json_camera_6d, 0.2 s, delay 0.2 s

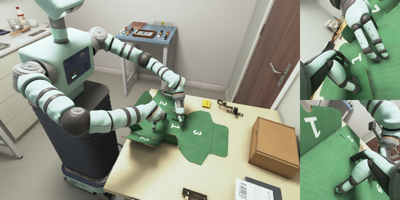R 46 122 900, 1 76 65, 51 -56 65, 81, tips 13 -10 102, 18 89 104, 3 91 105. L 151 112 915, 9 83 55, -11 -54 83, 30, tips 13 -10 91, 13 -68 91, 5 -37 63. Base. Camera 677, 1 -77 -63
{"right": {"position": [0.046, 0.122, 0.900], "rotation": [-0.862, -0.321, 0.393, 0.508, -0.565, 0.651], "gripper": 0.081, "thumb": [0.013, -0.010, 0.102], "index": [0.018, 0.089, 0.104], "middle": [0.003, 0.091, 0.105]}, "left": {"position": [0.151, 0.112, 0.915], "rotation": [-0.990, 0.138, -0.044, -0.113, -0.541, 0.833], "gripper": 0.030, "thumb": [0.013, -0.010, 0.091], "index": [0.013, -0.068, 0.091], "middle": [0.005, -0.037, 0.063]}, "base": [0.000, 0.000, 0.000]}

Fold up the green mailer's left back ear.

{"right": {"position": [0.045, 0.135, 0.909], "rotation": [-0.861, -0.330, 0.386, 0.508, -0.543, 0.669], "gripper": 0.073, "thumb": [0.013, -0.006, 0.103], "index": [0.018, 0.089, 0.104], "middle": [0.002, 0.086, 0.107]}, "left": {"position": [0.166, 0.045, 0.905], "rotation": [-0.989, 0.140, -0.056, -0.123, -0.535, 0.836], "gripper": 0.030, "thumb": [0.012, -0.011, 0.091], "index": [0.013, -0.068, 0.091], "middle": [0.005, -0.036, 0.063]}, "base": [0.000, 0.000, 0.000]}
